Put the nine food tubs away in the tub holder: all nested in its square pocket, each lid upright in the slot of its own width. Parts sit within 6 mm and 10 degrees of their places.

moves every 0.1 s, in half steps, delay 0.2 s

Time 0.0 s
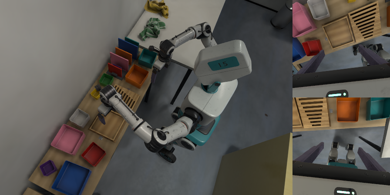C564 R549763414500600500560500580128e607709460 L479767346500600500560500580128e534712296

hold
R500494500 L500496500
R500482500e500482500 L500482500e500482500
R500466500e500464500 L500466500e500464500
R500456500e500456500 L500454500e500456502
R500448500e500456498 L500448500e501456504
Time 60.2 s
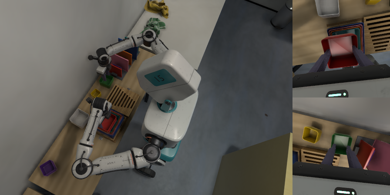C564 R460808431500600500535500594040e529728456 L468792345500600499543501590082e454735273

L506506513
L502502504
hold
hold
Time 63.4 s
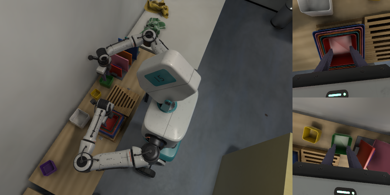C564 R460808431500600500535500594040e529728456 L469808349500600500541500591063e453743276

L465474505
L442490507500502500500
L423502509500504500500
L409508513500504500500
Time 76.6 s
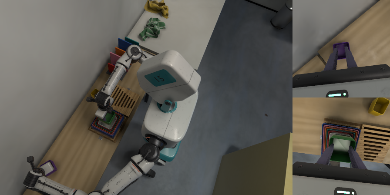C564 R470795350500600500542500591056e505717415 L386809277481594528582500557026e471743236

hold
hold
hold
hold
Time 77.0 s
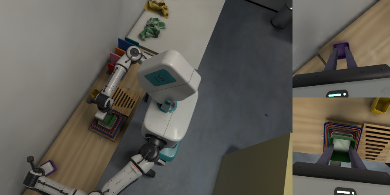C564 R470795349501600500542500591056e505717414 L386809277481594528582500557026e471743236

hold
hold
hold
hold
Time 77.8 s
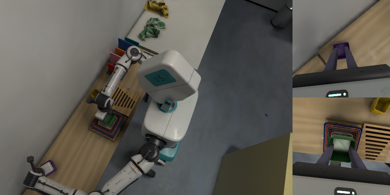C564 R470796349500600500542500591056e505718414 L386809277481594528582500557026e471743236

R498540501
R499548498
R500550500
R500544500
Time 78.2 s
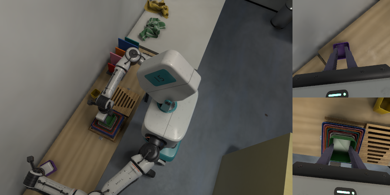C564 R469805349500600500542500591056e504723415 L386809277481594528582500557026e471743236

R500534500e496514495
R500526500e498506495
R501520502500500500490
R500510500500500500490
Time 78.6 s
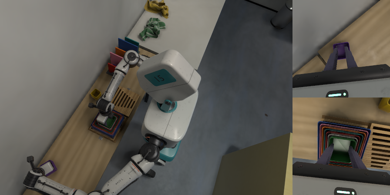C564 R469813349500600500542500591056e503726414 L386809277481594528582500557026e471743236

R500500500500500500490
R500500500500500500491
hold
R500500500
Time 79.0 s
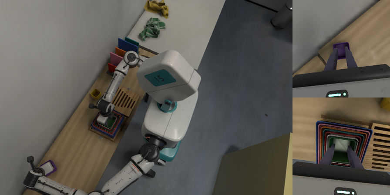C564 R469814349500600500542500591037e503727414 L386809277481594528582500557026e471743236

hold
hold
R500486500 L500514500500498500500
R500468500 L501528502500496500500
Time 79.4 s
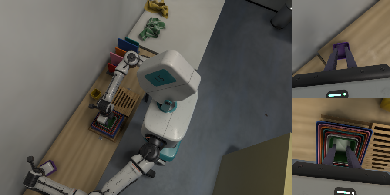C564 R469814349500600500542500591037e503727414 L386809277481594528582500557026e471743236

R500452500 L501542502
R497444503 L500550500
R492458517500502500500 L500546500
R484476536500504500500 L500534500500500500524
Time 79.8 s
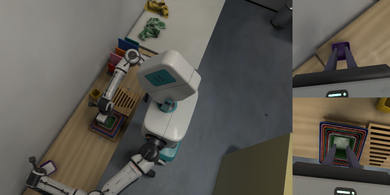C564 R469805350500600499542501591037e504722415 L386818277480594528582500558026e471746236

R475492555500506500500 L500518500
R465500573500508500500e514498540 L500506500
R458506587502508499500
R455506593502508499500
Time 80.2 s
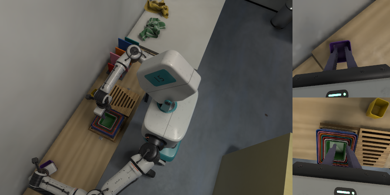C564 R464802361500600499546501589037e507721422 L386823277480594528582500558042e471747237

R455506595500510500500
R455506595500510500500
R455508595500510500500
R456510592501510502500e507512521
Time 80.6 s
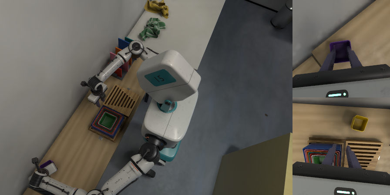C564 R453803382500600499552500586037e510724431 L386823277480594528582500558043e471747237

R462516581503508501500e506510513
R470522564503506501476e501516506
R480528542501504502500e497520503
R488526523501504502500e498512501
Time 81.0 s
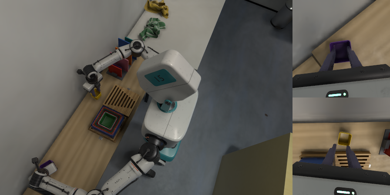C564 R445807400500600500557500582037e511728434 L386823277480594528581500558043e471747237

R497516508
R498504501500500500500
hold
hold
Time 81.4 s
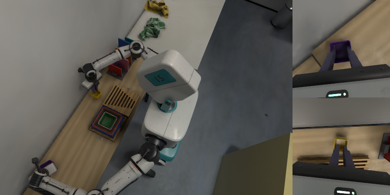C564 R444810403500600500558500581013e511730435 L386823277480594528582500558043e471747237

hold
hold
hold
L500486500
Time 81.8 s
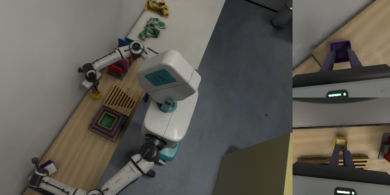C564 R444810403500600500558500581013e511730434 L386823277480594528582500558043e471747237

L500468500
L500446500
L503430503
L515418513500496500500
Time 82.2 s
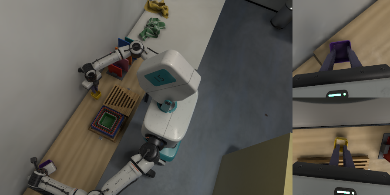C564 R444810403500600500558500581013e511730434 L386816277480594528582500558043e471745236

L530418526500494500500
L550436543500492500500
L566458558502488499500
L574480565501486497500e519486478
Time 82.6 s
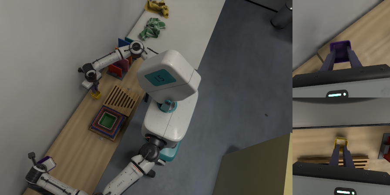C564 R444810403500600500558500581013e511730434 L393799283478594527579501562043e475741232

L577494568499486498500
R500500500 L580500569502488499500
L580502569502488499500
L578502570501486497500
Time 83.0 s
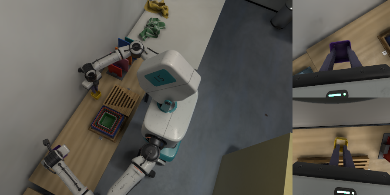C564 R444810403500600500558500581013e511730434 L410796298475594524572501570043e478739228

L578500570501486497500
L579500567501486497500
L580500569501486497500
L578500570502486499500e465498538
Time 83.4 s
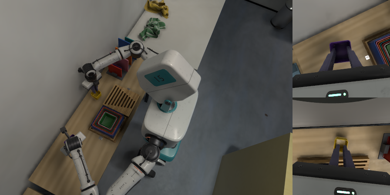C564 R444810403500600500558500581013e511730434 L427796314473594521564501577043e476739231

L577500568500486500500e458494548
L579500567499486498500
L579500567501486497500
L577500568501486497500
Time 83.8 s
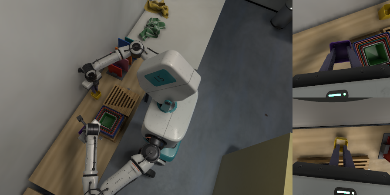C564 R444810403500600500558500581013e511730434 L445796329471594518555501584043e466739242

L577500568501486497500
L569500561500488500500
L558500550500490500500
L543500537502492499500
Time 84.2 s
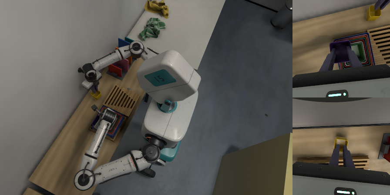C564 R444810403500600500558500581013e511730434 L461796344469594515546501589043e456739263

L529500524
L514500511
hold
hold
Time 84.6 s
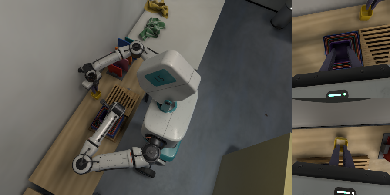C564 R444810403500600500558500581013e511730434 L468796350469594514542500591043e453740274

hold
hold
hold
hold
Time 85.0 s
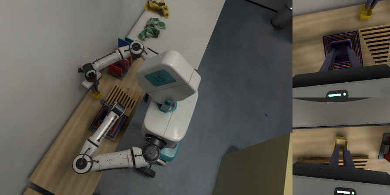C564 R444810403500600500558500581013e511730434 L468796350469594515542500591043e453740274

L500498500500498500500
hold
L501500502
L501508502
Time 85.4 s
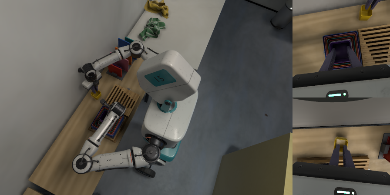C564 R444810403500600500558500581013e511730434 L468796350469594514542500591043e453740274

L500520500499500498500
L500534500e501510497
L500550500
L500556500
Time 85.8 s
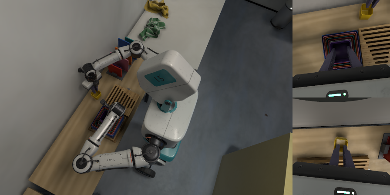C564 R444810403500600500558500581013e511730434 L468801350470594514542500591043e453741274

L500550500
L500540500
L502532499
L502520499500500500490
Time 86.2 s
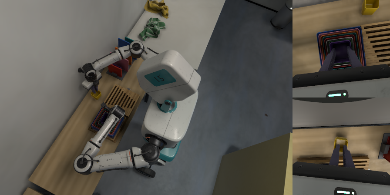C564 R444810403500600500558500581013e511730434 L468812350470594514542500591043e454747274

L500508500500500500490
L500500500500500500490
L500500500500500500490
L500498500500500500492
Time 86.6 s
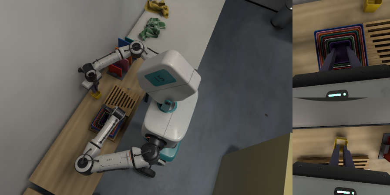C564 R444810403500600500558500581013e511730434 L468814350469594514542500591033e454749274

hold
hold
hold
hold
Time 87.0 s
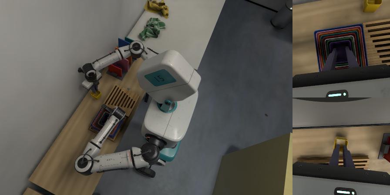C564 R444810403500600500558500581013e511730434 L468814350469594514542500591025e454749274

hold
hold
R501512497 L500488500
R500528496500498500500 L500472500
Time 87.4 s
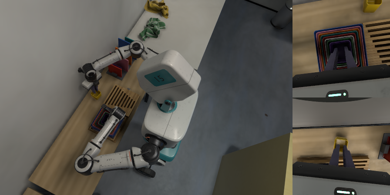C564 R444810403500600500558500581013e511730434 L468814350469594514542500591025e454749274

R498544496 L500454500
R499550498 L498444496
R500544500 L494450483500500496500
R501534502501500502524 L490460463501500493500
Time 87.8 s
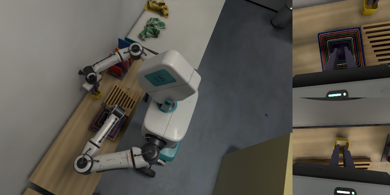C564 R443819402500600500557500582013e510735433 L468805350469594514542500591025e454744274

R499518498 L482464442502500490500e521474411
R500508500 L478466427500500487500
L475466417501500484500
L475464412501502484500
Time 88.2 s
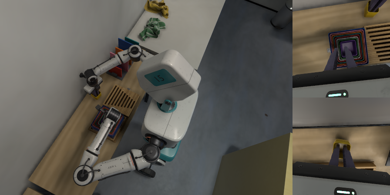C564 R443824402500600500557500582021e510737433 L465796338477596515541496591025e459739256

L475462412501502484500
L474462413501500484500
L472464414500500485500
L474464413500500485500
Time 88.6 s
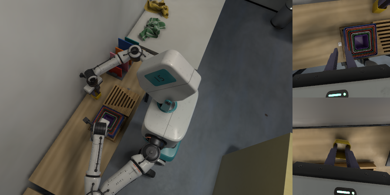C564 R443824403500600500557500582030e510737433 L459788318489598518541488590025e474737233

L474462413499500483500
L474464415500500485500
L478468424500500487500
L482472436499500489500
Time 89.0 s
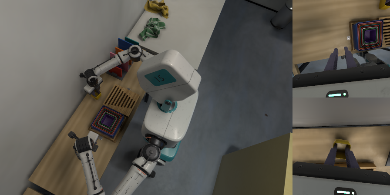C564 R443824403500600500557500582030e510737433 L454779299501598519540482590025e486736222

L486480454498500492500
L490488469499500494500
L495494485
hold
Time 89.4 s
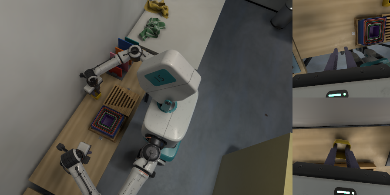C564 R443824403500600500557500582030e510737433 L451774288508598520539478590025e489735220

L500500500498500501500
hold
hold
R500492500
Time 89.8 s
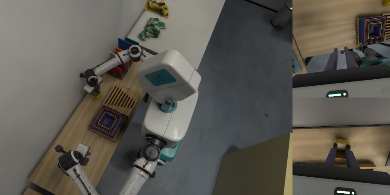C564 R443824403500600500557500582030e510737433 L451774287508598519539479590025e489735220

R500478500
R500458500
R502442499
R506426489e505454502
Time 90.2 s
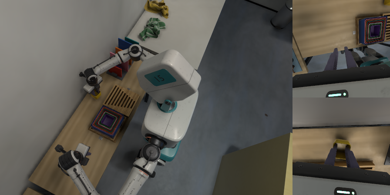C564 R443819403500600500557500582030e510735434 L450774287508598519539479590025e489735220

R512416477499498498500e505448498
R520424458499496498500
R532444435500494500500
R538468419500492500500
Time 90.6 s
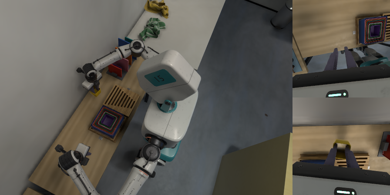C564 R446802397500600500556501583030e511725434 L451774287508598519539479590025e489736220

R542486413499490498500
R543496410499490498500e489484470
R544500409500492500500
R544500408500492500500
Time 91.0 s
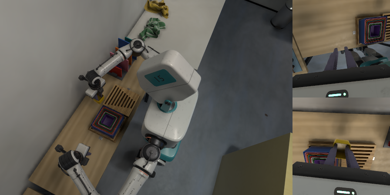C564 R455797378500600500550500586030e510720429 L450774287508598519539479590025e489736220

R543498410499490498500
R540498418499492498500
R535498427498494501500
R525500445498494501500e492492468
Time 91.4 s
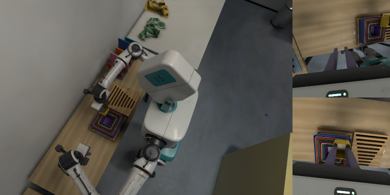C564 R465797359500600500545500589030e507719420 L450774287508598519539479590025e489736220

R518500463
R510500478499498498500
hold
hold
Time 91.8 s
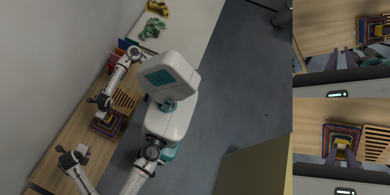C564 R469797350500600500542500591030e505718415 L450774287508598519539479590025e489736220

hold
hold
hold
hold
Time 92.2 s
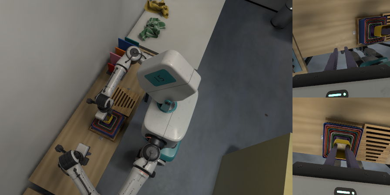C564 R469797350500600500542500591030e505718415 L451774287508598519539479590025e489736220

hold
hold
hold
R502512499
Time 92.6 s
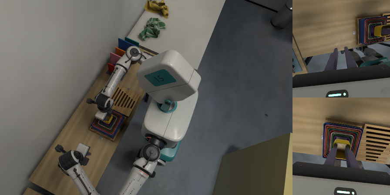C564 R469797350500600500542500591030e505718415 L450774287508598519539479590025e489736220

R502526499499500503500
R502542499
R500552500
R499552498
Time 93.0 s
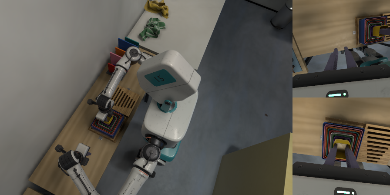C564 R469803349499600499542501591030e505720415 L451774287508598519539479590025e489736220

R500544500
R502534499
R500526500500500500490
R500512500500500500490
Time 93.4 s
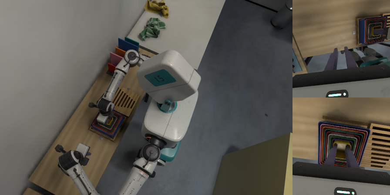C564 R470813349499600499542501591030e503726414 L450774287508598519539479590025e489736220

R500502500500500500490
hold
hold
R500500500500500500497
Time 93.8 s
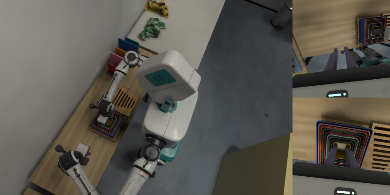C564 R469814349499600499542501591020e503727414 L451774287508598519539479590025e489736220

hold
hold
hold
hold
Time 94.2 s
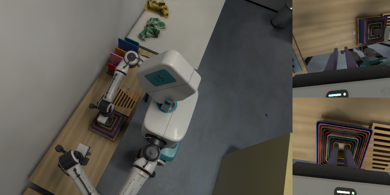C564 R469814349499600499542501591016e503727414 L450774287508598519539479590025e489736220

hold
hold
R500486500e502486499
R501470502e504474498
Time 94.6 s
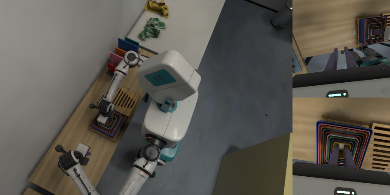C564 R469814349499600499542501591017e503727414 L450774287508598519539479590025e489736220

R501454502e506472504
R500444504
R502454519
R508470536
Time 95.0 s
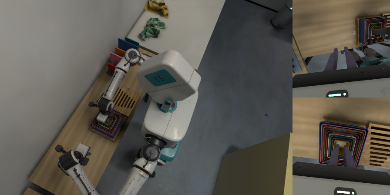C564 R469805350499600499542501591017e504721415 L451774287508598519539479590025e489736220

R510480561
R515484581
R516486594e539486577
R517486600e546486576
